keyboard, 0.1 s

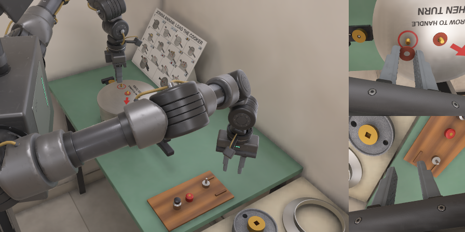R 199 791 759, 0 100 0, -98 0 22, 32. L -187 778 1210, 0 100 0, 28 0 -96, 22. Base. Camera 988, 2 62 78, 100 -3 0

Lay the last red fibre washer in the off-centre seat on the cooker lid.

L> d2 f4 w1 x5
